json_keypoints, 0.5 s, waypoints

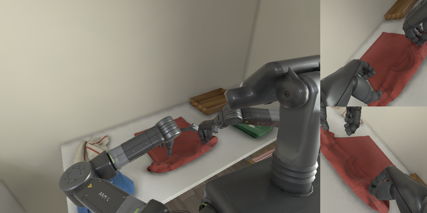R 503 -127 56, 0 0 -100, 89 45 0, 0, tips 15 42 125, 21 47 125, 6 52 126, -12 47 122, -28 49 109. L 487 79 95, 0 0 -100, -98 17 0, 45, tips 15 -17 125, 21 -77 125, 4 -77 125, -12 -77 122, -27 -79 109. Base. Camera -69 292 675, 81 -28 -51, -35 -93 -5
{"right": {"points": [503.0, -126.0, 175.7, 494.3, -131.1, 55.8, 512.2, -122.2, 55.7], "thumb": [14.7, 41.8, 125.0], "index": [21.0, 47.4, 124.5], "middle": [6.1, 52.3, 126.1], "ring": [-12.1, 47.4, 121.7], "little": [-28.0, 49.0, 109.5]}, "left": {"points": [486.3, 78.9, 215.5, 454.5, 84.2, 95.4, 518.5, 72.9, 95.5], "thumb": [15.0, -17.0, 124.8], "index": [20.6, -77.1, 125.0], "middle": [3.8, -76.8, 125.2], "ring": [-12.5, -77.4, 121.7], "little": [-27.2, -79.3, 109.2]}, "base": [0.0, 0.0, 0.000]}

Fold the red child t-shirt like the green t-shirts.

{"right": {"points": [499.4, -127.2, 177.3, 490.6, -132.3, 57.3, 508.5, -123.4, 57.3], "thumb": [19.6, 79.9, 103.8], "index": [18.8, 28.7, 114.4], "middle": [5.2, 40.0, 119.6], "ring": [-12.1, 47.3, 121.7], "little": [-27.9, 49.0, 109.5]}, "left": {"points": [484.4, 80.8, 219.8, 453.4, 86.0, 99.7, 516.2, 75.7, 99.9], "thumb": [15.1, -19.0, 124.3], "index": [20.6, -75.2, 125.0], "middle": [3.8, -74.8, 125.1], "ring": [-12.5, -74.9, 121.8], "little": [-27.1, -77.3, 109.2]}, "base": [-0.1, 0.0, 0.000]}
